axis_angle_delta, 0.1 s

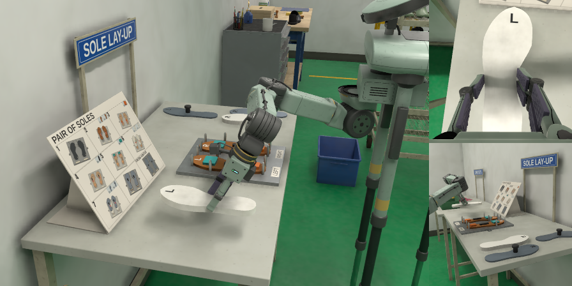R 592 556 102, 47 4 -88, 7 -100 -1, 60. Base. Camera 353 1550 712, 22 -89 -40, -97 -24 1

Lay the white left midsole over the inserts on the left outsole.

position: 0.2 -5.5 1.2; rotation: -0.71 0.61 -0.34 0.7; gripper: 5.0
base: 0.0 0.0 0.0
